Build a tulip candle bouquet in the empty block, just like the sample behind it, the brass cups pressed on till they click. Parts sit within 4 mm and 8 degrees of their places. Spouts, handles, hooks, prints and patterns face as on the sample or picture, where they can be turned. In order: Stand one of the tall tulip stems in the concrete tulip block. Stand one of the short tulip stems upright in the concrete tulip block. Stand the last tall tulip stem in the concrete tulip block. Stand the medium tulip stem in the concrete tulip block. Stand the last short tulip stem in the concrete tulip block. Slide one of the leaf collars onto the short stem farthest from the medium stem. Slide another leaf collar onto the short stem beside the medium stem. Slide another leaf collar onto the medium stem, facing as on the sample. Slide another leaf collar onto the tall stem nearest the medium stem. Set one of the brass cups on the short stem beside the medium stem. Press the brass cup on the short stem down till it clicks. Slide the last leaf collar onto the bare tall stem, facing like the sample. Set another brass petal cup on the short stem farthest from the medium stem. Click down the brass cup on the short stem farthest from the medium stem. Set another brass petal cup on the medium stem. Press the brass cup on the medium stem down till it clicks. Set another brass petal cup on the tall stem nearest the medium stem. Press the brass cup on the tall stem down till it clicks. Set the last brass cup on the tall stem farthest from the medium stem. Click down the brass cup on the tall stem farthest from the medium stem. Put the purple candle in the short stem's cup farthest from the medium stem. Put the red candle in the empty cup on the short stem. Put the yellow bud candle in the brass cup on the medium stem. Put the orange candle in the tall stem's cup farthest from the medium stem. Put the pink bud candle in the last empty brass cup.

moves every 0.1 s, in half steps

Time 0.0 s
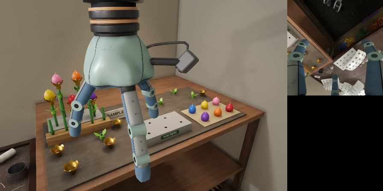C524 R493547309500600500438500422142t500418647i571541647m429541647e578473301

hold
B504500500
B515499500
B530499500
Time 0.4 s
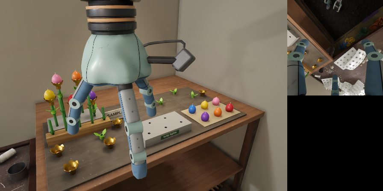C524 R490546311499600500438500422142t500418647i571541647m429541647e577473302

B544499500
B553498500
B558498500
B559498500
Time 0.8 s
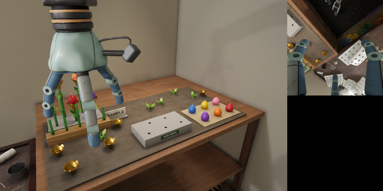C524 R474547324499600500438500422142t500418647i571541647m429541647e560473316

B555498500
B548498500
B536499500
B522500500
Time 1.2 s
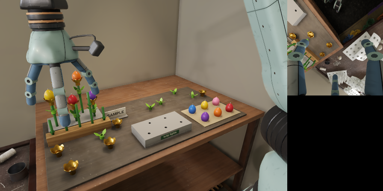C524 R456547340500600500438500422142t500418647i571541647m429541647e544473330

hold
hold
hold
hold
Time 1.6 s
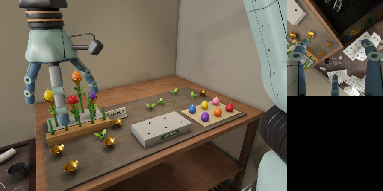C524 R457547339499600500438500422142t500418647i571541647m429541647e542473331

hold
hold
hold
R500496500t500501500i499500500m501500500
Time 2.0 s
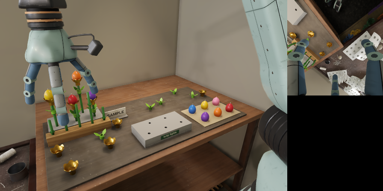C524 R456547339500600500438500422142t500418647i571541647m429541647e542473331

R496482509500504500500t500512500i490494500m510494500
R490468519500510500500
R481472533500520500500t500511499i491495499m509495499
R476486544500530500500t500507499i491495499m509495499
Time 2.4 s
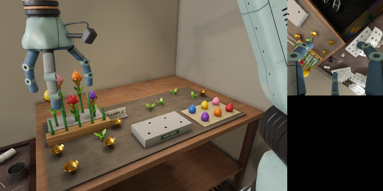C524 R453541345499600500429500429122t500431647i560535647m440535647e540474332

R473500548500534500500t500506500i490495500m510495500
R474504545500536500500t500505500i490494500m510494500
R476508540500538500500t500506500i489494500m511494500
R479510538500536500500t500507500i490494500m510494500
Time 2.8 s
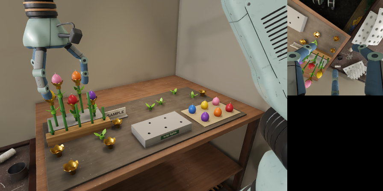C524 R448542354500600499413500451098t500439646i548528647m452528647e533478335

R480510535500536500500t500508500i490494500m510494500
R480510535500538500500t500508500i490494500m510494500
R479510534503536501500t500508500i490494500m510494500
R480510535503536501500t500509500i490494500m510494500
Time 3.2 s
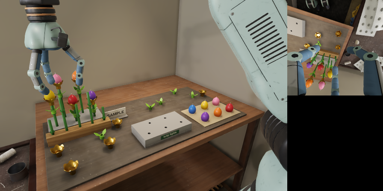C524 R443545362500600500403500477074t500448647i536521647m464521647e528482338

R481510533500536500500t500509500i490494500m510494500
R483508532500536500500t500512500i490494500m510494500
R483508532500536500500t500512500i489494500m511494500
R481508533501536502500t500512500i489494500m511494500
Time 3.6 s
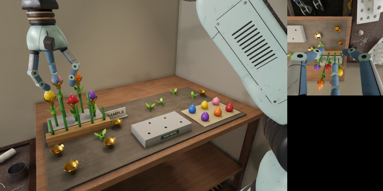C524 R439546369500600500400500505047t500462647i524514647m476514647e523486342

R481510533501536502500t500512500i495497500m505497500
R481510533500536500500t500512500i495497500m505497500
R481510533500536500500t500512500
R480510535500538500500t500510496i485491493m515491493
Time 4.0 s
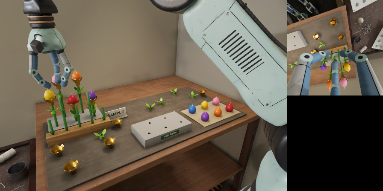C524 R435549377500600500405500533028t500477647i518511647m482511647e517492345

R480510535500538500500t500504500i499499500m501499500
R480510535500536500500t500512495i485491492m515491492
R479512538500536500500t500523488i476486481m525486481
R478516541501536502500t500498501i506503502m494503502
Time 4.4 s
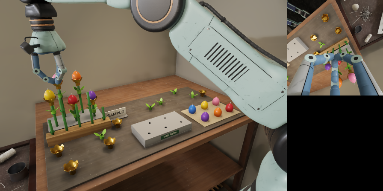C524 R431551385500600499418500558000t500491641i506501640m495501640e511501350

R475520543503536505500t500490505
R474526545504536507500
R476540544504530507500
R478552539503522505500i502502501m498502501
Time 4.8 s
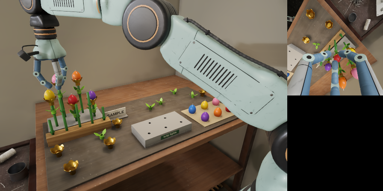C524 R426558394495600502435495576024t500480646i518510646m482509646e506510355

R487550523501512502500
R495538507499504498500
R500518500
R500506500
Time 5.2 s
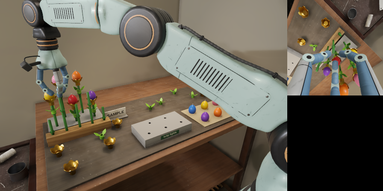C524 R424565396496600502438496578025t500479646i518510646m482510646e504514357

hold
hold
R503514496499500498500
R503530494498500496500
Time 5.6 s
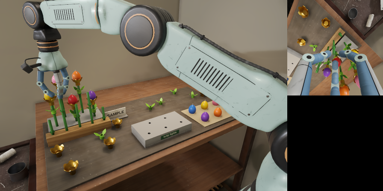C524 R425567396497600501438497578025t500479646i518510646m482510646e504513357

R502536495
R501534497t500505500i496498500m504498500
R502524499
R500510500i496498500m504498500
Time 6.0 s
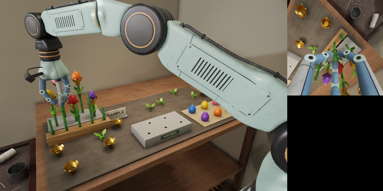C524 R425573395498600501438498578018t500483646i515509646m485509646e504513357

R500502500t500505500i496498500m504498500
Ri496498500m504498500
R500500500t500504500i496498500m504498500
Rt500505500i496497500m504497500
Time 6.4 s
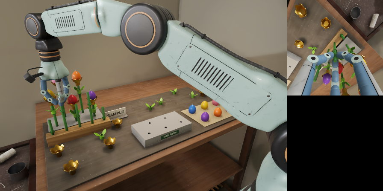C524 R425573395498600501438498578010t500488646i511507647m489507647e504513357

Ri496497500m504497500
Rt500501500i500499500m501499500
R500496500t500503497i494497496m506497496
R500478500t500507496i489494493m511494493
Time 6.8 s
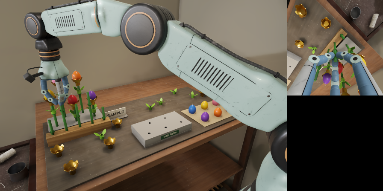C524 R425573395498600501438498578006t500490646i510505646m490505647e504513357

R500454500t500510494i486493491m514492491
R506428499501500502500m513493492
R517414498502500504500
R549426495500502500500
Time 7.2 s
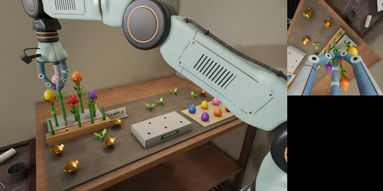C524 R426559395496600502438496578004t500491645i509505646m491505646e506510356

R582448493498502496500
R602468496498504496500t500508496
R607482498498506496500
R609488501499506498500
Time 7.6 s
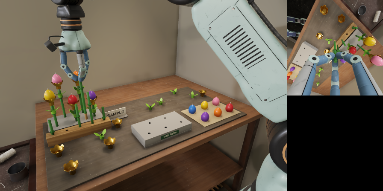C524 R450551394498600501441498580004t500491645i509505646m491505646e524489351

R607490507499504498500
R608490511499506498500
R606490517499506498500
R605490519501506497500
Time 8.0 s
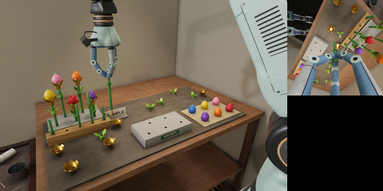C524 R473549397498600501444498583004t500491645i509505646m491505646e542477346

R604490522501506497500
R604490526498506496500
R603490532499506498500
R601490537499506498500
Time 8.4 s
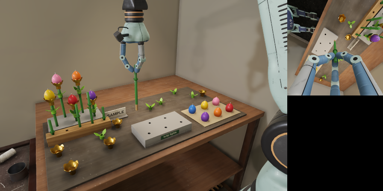C524 R496547403498600501448498585004t500491645i509505646m491505646e554471340

R600490540501506497500
R598494544501506497500
R592502546
R577522543499502498500
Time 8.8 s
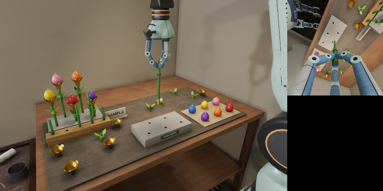C524 R517546412499600501451499587004t500491645i509505646m491505646e560469337

R556538534501502497500
R530542518i487494493m514494492
R510536506
R501520502
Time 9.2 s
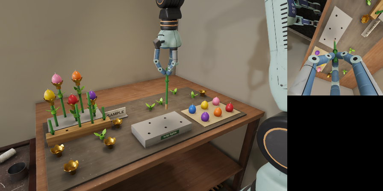C524 R523555416500600501451499587004t500491645i509505646m491505646e560470340

R500506500
hold
hold
R495518503
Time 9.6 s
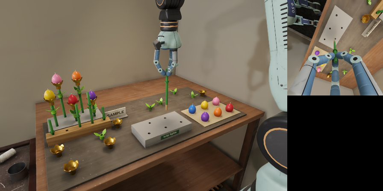C524 R523555416500600501451499587004t500491645i509505646m491505646e560470340

R491538505
R493540504
R498534501
R502528499
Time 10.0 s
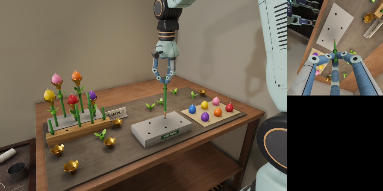C524 R522564416500600501451499587004t500491645i509505646m491505646e558471343

R500524500
R501526497
R503530496
R503528496
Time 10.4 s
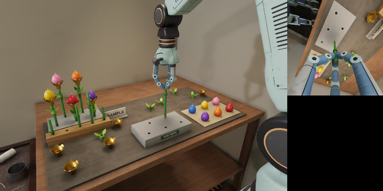C524 R522570416500600501451499587004t500491645i509505646m491505646e557471344

R504524498
R502512499
R500504500
hold
Ri486495492
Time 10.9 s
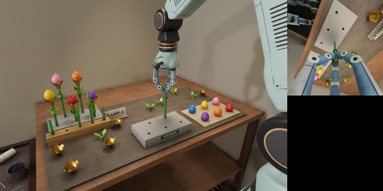C524 R522572416500600501451499587004t500491645i509505646m491505646e557472345

Rt500506497i489496494m511495494
R500498500t500502499i496498498m504498498
Rt500499500i501500500m499501500
R500498500t500497500i503501500m497502500
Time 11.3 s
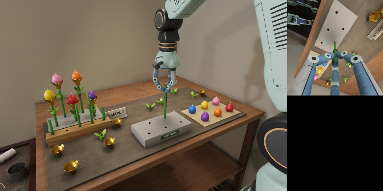C524 R522572416500600501451499587007t500489646i510506646m490506646e557472345

R500496500t500495500i504502500m496502500
R500478500t500490500i508505500m492504500
R497460499t500492500i506504500m494503500
R477446494500502500500t500495500
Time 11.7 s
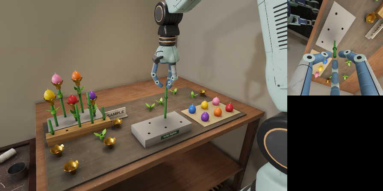C524 R522566415500600501451499587023t500480646i517510646m483509646e558471343

R451444488
R424458481501504502500t500500501
R406480477501506502500
R402498477501506502500
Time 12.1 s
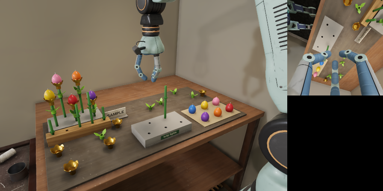C524 R504558411499600502454498589025t500480647i518510646m483510646e555471343

R399508476501506502500
R401514475501508502500
R403516474501508502500
R402518477501508502500
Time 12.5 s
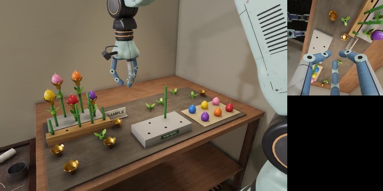C524 R485561407499600503459497591025t500480647i518510646m483510646e546475347

R402518477501508502500
R401518475501508502500
R403518474503508501500
R401518475504508503500
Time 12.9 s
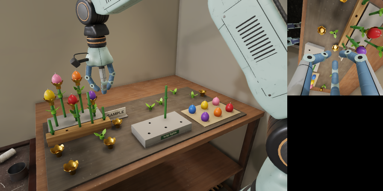C524 R461565401500600504466496594025t500480647i518510646m483510646e533483351

R402516477502508504500
R404516476501508502500
R404518476501508502500
R401518475501506502500
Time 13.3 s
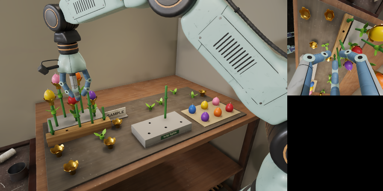C524 R439568395499600505472495596025t500480647i518510646m483510646e518494353

R402520477502506504500
R405526478503506505500
R409530478503506505500
R427542482504504507500
